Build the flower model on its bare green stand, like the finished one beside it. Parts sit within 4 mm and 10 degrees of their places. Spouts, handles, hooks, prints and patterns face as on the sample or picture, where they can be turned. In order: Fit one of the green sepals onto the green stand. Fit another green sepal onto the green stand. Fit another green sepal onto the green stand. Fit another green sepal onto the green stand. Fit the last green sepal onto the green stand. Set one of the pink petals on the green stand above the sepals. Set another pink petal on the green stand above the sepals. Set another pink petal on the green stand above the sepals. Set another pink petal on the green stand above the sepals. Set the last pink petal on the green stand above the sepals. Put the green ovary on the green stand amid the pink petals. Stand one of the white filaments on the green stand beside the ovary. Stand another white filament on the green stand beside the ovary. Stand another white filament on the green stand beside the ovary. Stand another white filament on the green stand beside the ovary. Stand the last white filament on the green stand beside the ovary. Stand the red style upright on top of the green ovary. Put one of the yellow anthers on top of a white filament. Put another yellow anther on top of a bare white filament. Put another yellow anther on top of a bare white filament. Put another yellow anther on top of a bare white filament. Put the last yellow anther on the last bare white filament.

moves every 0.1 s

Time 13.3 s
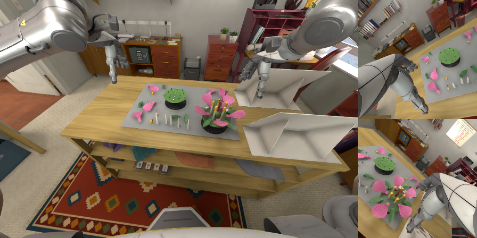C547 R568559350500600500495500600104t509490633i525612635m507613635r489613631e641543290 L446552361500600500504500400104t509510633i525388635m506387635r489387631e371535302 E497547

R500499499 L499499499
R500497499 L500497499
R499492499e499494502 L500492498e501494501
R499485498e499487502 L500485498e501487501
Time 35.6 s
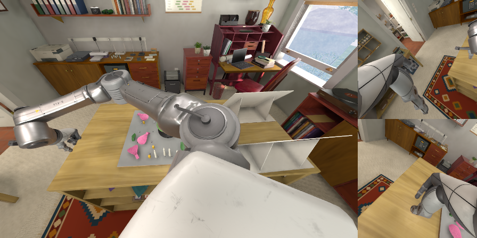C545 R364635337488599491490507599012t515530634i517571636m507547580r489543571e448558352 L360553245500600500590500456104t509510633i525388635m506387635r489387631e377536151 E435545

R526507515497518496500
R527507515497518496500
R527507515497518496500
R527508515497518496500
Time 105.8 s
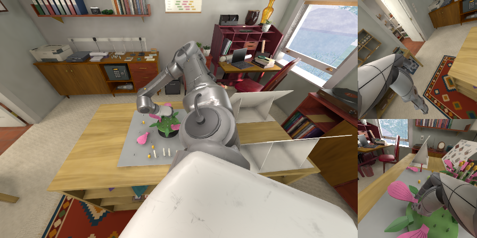C545 R483644406503588547600497499001t516537634i518559635m507549568r489547560e515544383 L359553245500600500590500456104t509510633i525388635m506387635r489387631e376536151 E435545

Rt502529488
R501503499t502529488
R500502499t503529488
R499500499t503529488i506472486
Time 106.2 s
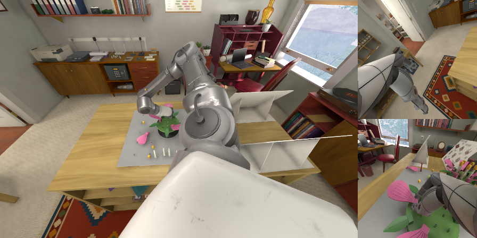C545 R483645406503588547600497499002t516536634i517561635m507549568r489547560e515544383 L359553245500600500590500456104t509510633i525388635m506387635r489387631e376536151 E435545

R498499499t503529487i506472485
Rt503530487i506471485
Rt503530488
Rt503529488
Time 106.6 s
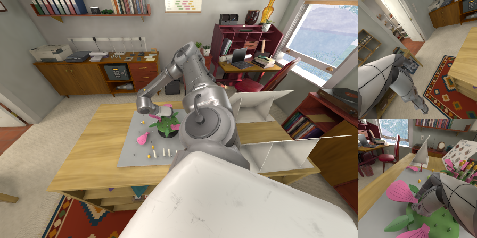C545 R483645406503588547600497499003t516536634i517562635m507549568r489547560e514544383 L359553245500600500590500456104t509510633i525388635m506387635r489387631e376536151 E435545

R500499499t503529488
R501500499t503529488
Rt503530488
Rt503530488
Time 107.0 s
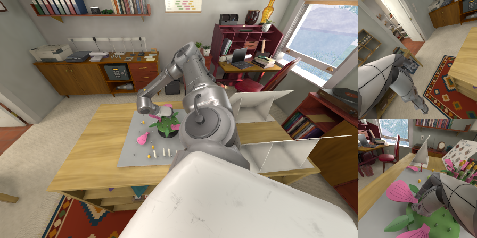C545 R483645406503588547600497499003t516536634i517562635m507549568r489547560e514544383 L359553245500600500590500456104t509510633i525388635m506387635r489387631e376536151 E435545

Rt503530488
Rt503530488
R501500499501500500500t503530487
R501503498503500501500t503530487
